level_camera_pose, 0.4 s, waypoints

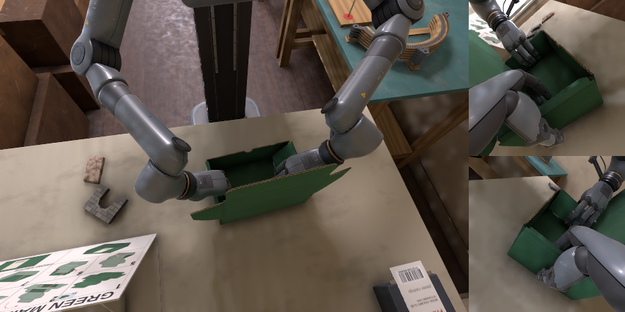R -50 692 253, 4 100 2, 96 -5 28, 3, tips 17 35 124, 24 54 126, 6 55 124, -13 55 120. L 164 678 292, -1 100 1, 96 0 26, 57, tips 17 -8 124, 27 -82 125, 6 -82 124, -15 -79 121. Base. Camera 1520, 1 89 46, 100 -1 0
R487673313504600502596495528003t500500500i500500500m500500500r500500500 L541670323499600501596500526057t500500500i500500500m500500500r500500500 B500500500

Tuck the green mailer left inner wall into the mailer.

R487673313504600501596495528000t505536482i498476488m500491495r500495498 L542672323499600501596500526045t500494500i500507500m500506500r500507500
